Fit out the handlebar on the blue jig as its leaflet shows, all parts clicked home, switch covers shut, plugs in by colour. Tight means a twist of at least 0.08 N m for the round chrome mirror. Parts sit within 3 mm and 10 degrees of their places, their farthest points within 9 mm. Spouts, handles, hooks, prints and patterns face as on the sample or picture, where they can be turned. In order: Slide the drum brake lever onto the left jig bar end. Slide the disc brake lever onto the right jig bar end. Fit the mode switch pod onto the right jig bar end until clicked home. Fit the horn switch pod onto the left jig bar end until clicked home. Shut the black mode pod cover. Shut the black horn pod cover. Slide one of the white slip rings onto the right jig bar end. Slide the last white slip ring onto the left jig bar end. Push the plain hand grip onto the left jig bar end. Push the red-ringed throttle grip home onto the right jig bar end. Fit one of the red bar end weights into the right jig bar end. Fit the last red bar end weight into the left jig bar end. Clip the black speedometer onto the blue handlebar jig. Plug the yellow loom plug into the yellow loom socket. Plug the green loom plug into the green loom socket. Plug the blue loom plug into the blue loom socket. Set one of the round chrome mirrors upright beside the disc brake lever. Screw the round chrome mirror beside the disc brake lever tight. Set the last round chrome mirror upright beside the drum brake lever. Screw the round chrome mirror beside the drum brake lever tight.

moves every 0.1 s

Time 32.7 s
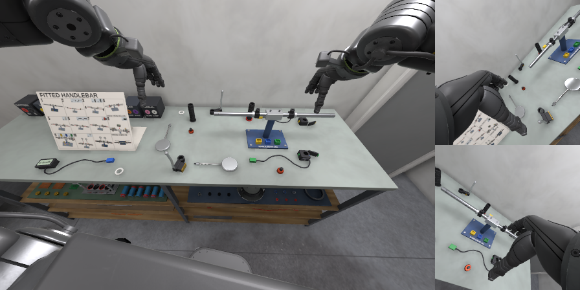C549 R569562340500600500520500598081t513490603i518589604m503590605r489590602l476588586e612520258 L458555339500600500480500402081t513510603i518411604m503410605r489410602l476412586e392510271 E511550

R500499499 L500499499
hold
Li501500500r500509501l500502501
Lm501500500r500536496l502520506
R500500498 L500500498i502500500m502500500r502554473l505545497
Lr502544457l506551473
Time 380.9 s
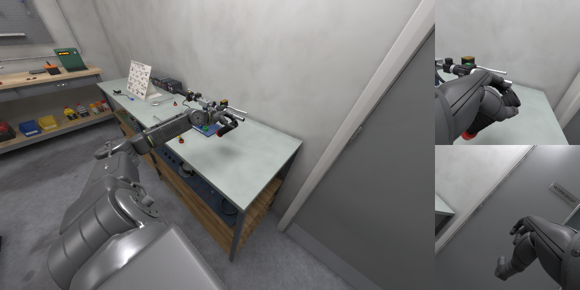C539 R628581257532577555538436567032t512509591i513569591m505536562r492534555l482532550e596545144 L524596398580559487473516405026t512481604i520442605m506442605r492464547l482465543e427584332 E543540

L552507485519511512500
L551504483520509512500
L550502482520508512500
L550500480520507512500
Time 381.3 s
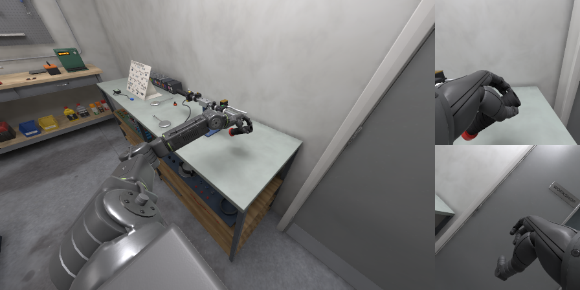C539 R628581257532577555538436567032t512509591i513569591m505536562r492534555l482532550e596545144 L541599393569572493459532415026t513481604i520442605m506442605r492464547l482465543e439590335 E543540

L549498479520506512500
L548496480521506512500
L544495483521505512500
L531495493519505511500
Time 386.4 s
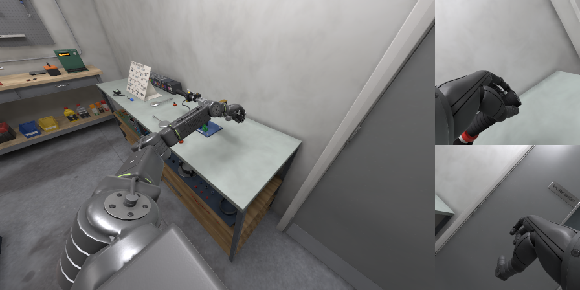C539 R628581257531577556538436567032t512509591i513569591m505536562r492534555l482532550e595545145 L532598418546585523438550440026t514481604i519442605m500443605r492464547l482465543e446583341 E543540

L489499510
L488499510t504457477m505521490
L487499511
L486499512
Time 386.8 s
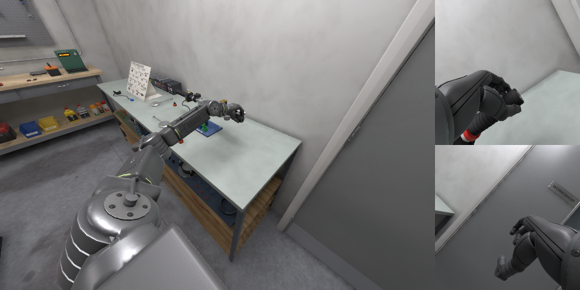C539 R628582258531577556538436567032t512509591i513569591m505536562r492534555l482532550e595545146 L531598420547585523438550440026t520481604i520443605m506443605r492464547l482465543e446583341 E543540

hold
L497500501500500500500
L498499500500499500500
hold
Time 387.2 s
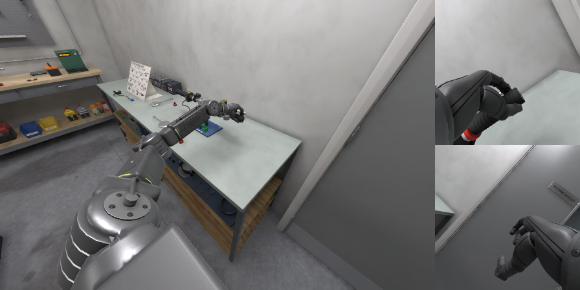C539 R627581258531577556538436567032t512509591i513569591m505536562r492534555l482532550e595545145 L531599419547585523437550440026t521481604i520442605m508443605r492464547l482465543e447583341 E543540

hold
hold
L495499502
L498500500500500500500
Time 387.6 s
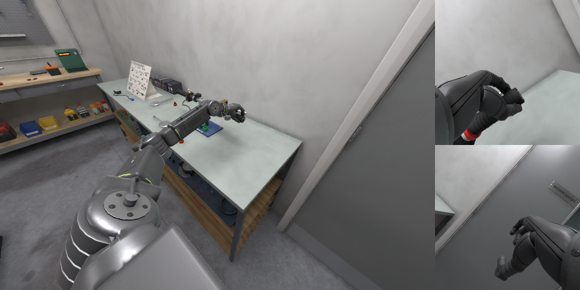C539 R628581257531577556538436567032t512509591i513569591m505536562r492534555l482532550e595545145 L532598419546586523438550440025t521481604i520442605m508443605r492464547l482465543e447583341 E543540

hold
hold
hold
L499499499
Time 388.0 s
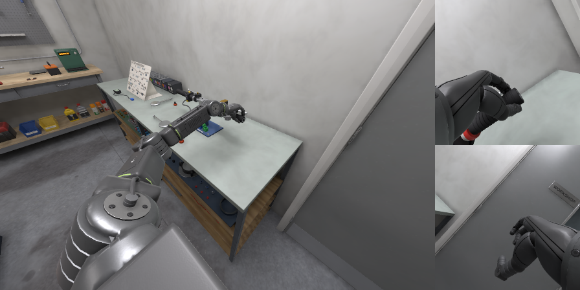C539 R628581257531577556538436567032t512509591i513569591m505536562r492534555l482532550e596545145 L532599418546586522437550440025t520481604i519442605m508443605r492464547l482465543e447583341 E543540

hold
Lt500457477m496521489
hold
hold
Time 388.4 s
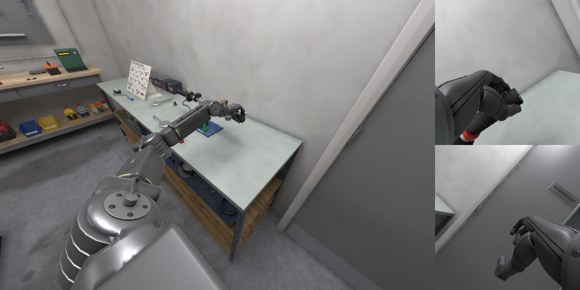C539 R628581257531577556538436567032t512509591i513569591m505536562r492534555l482532550e596545145 L532599418546586523437550440025t518481604i519442605m501443605r492464547l482465543e447583341 E543540

hold
hold
hold
L496499502t501474491i500514496m504514494
L495499503500498500500t500497500i500501500m501501500
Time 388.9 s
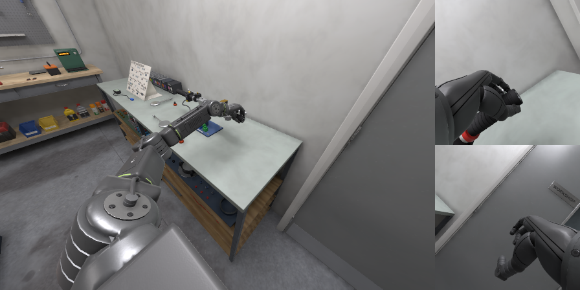C539 R628581257531577556538436567032t512509591i513569591m505536562r492534555l482532550e595545145 L532599418546586522437550440026t518481604i518442605m501443605r492464547l482465543e447583341 E543540

L494498503t500501500i500499500m499499500
Lt499501500i499498500m498499500
L496499502t498501500i499498500m499498500
Li499498500m499498500
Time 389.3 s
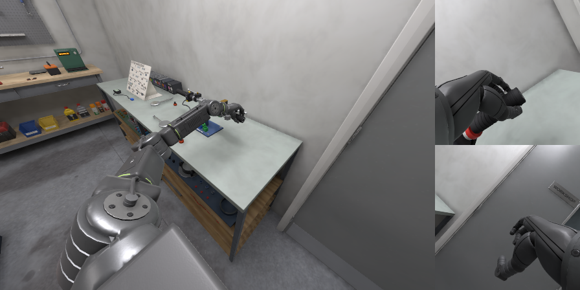C539 R628581257531577556538436567032t512509591i513569591m505536562r492534555l482532550e596545144 L531598419546586523438550439031t519484605i518440606m500441606r492464547l482465543e447583340 E543540

Lt497507500i500493500m500492500r500500501l500501501
Lt496508500i501491500m503490500r500502505l500502504
Lt496505500i502494500m504493500r500501503l500501503
Lr500502505l501501504
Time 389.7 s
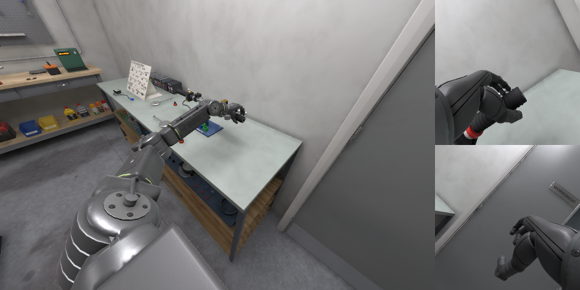C539 R628581257531577556538436567032t512509591i513569591m505536562r492534555l482532550e596545144 L531598419546586523438550439046t515491605i519432606m502432606r492465551l482466546e447583340 E543540

Lt498500500m503500500r500501504l501501503
Lr500501504l501501503
Lt499499500
Ll500500501
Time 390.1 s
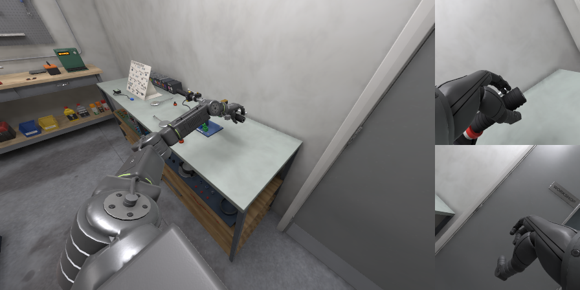C539 R628581257531577556538436567032t512509591i513569591m505536562r492534555l482532550e596545144 L531598419546586523438550439046t513490605i520432606m505431606r492466555l482467550e447583340 E543540

Ll500500501
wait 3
L500499498502498501500
L501499497505495503500
L503500495508491507500
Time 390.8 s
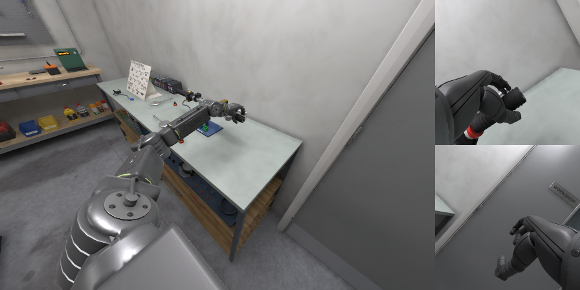C540 R628581257531577556538436567032t512509591i513569591m505536562r492534555l482532550e596545144 L531598419543586527439550439046t513490605i520432606m505431606r492466555l482467550e447583340 E543540

L505500493511488509500
L506500493513486511500
L506499493515486511500
L506499494515485511500
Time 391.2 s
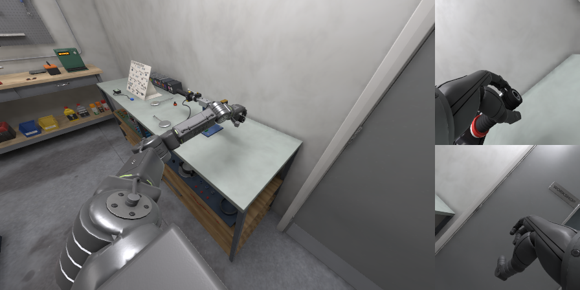C539 R628581257531577556538436567032t512509591i513569591m505536562r492534555l482532550e596545144 L533599417527585545442552437046t513490605i520432606m505431606r492466555l482467550e447585340 E543540

L506499494515485511500
L506500494515485511500
L505499494515485511500
L505500494515485512500
